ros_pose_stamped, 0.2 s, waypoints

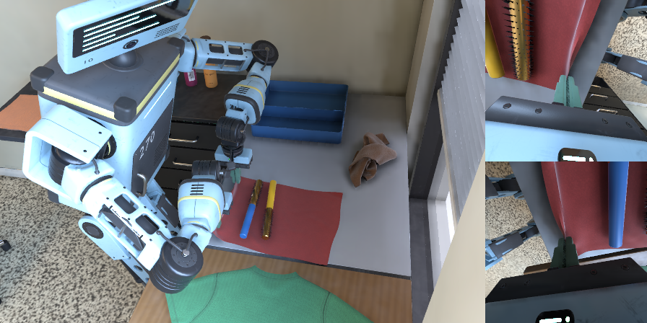R 270 -59 29, 0 1 -100, 100 1 0, 2. L 274 138 29, -1 0 -100, -100 -1 1, 2. Base. Camera 670 -860 1038, -26 71 -66, 96 27 -8
right_pose: {position: {x: 0.2701, y: -0.0587, z: 0.0293}, orientation: {x: -0.702, y: -0.712, z: -0.006, w: 0.004}}
right_gripper: {position: 0.0024}
left_pose: {position: {x: 0.2745, y: 0.1382, z: 0.0291}, orientation: {x: 0.711, y: -0.703, z: -0.002, w: 0.003}}
left_gripper: {position: 0.0024}
base: {forward: 0.0000, left: 0.0000, turn_left: 0.000}

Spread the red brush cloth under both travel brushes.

right_pose: {position: {x: 0.3332, y: -0.0614, z: 0.0793}, orientation: {x: -0.702, y: -0.712, z: -0.005, w: 0.004}}
right_gripper: {position: 0.0003}
left_pose: {position: {x: 0.3377, y: 0.1355, z: 0.0791}, orientation: {x: 0.712, y: -0.702, z: -0.004, w: 0.004}}
left_gripper: {position: 0.0004}
base: {forward: 0.0001, left: -0.0001, turn_left: 0.000}
